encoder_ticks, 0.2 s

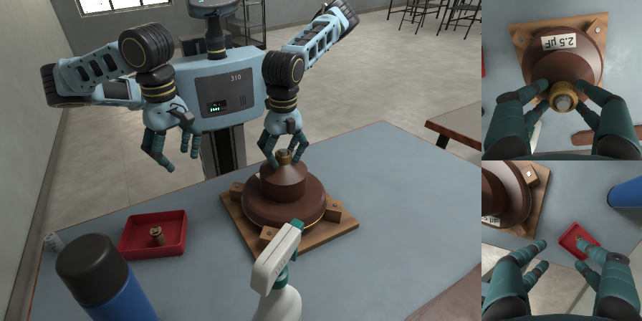R joints 125 45 -98 91 -65 106 -67, 463 -212 1146, 0 0 -100, 43 -90 0, 42, tips 19 -29 131, 19 29 131, -19 29 131, -19 -29 131. L joints 132 15 -118 87 -49 80 146, 462 38 1066, -1 0 -100, 3 100 0, 38, tips 19 27 131, 19 -27 131, -19 -27 131, -19 26 131. Torso joints 664. Base. Camera 958 -211 1459, -78 22 -58, 33 94 -9
3471,2556,931,3084,1312,3254,1282,42,19,-29,131,19,29,131,-19,29,131,-19,-29,131,3545,2219,700,3041,1495,2960,3713,38,19,27,131,19,-27,131,-19,-27,131,-19,26,131,664,0,0,2048

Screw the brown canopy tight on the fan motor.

3471,2557,931,3086,1312,3253,1282,42,19,-29,131,19,29,131,-19,29,131,-19,-29,131,3578,2201,655,3041,1540,2934,3921,38,19,27,132,19,-27,132,-19,-27,131,-19,26,131,665,0,0,2048
